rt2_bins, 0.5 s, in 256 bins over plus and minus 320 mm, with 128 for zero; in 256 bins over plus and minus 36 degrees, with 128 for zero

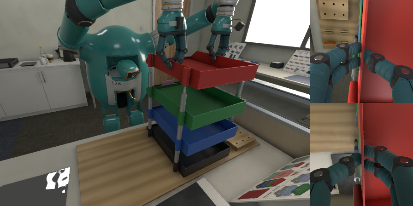R 503 98 404, -1 6 -100, -14 99 7, 0, tips 0 -7 145, 12 7 147, -12 7 146. L 430 335 401, 1 -4 -100, 13 -99 4, 0, tips 0 8 145, 12 -6 146, -12 -6 146. Base. Camera 947 -125 516, -83 32 -46, 35 94 2

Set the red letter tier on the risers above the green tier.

0 128 128 125 128 128 128 255 128 128 128 128 128 128 128 128 128 128 128 125 128 128 128 255 128 128 128 128 128 128 128 128 128 128 128 128
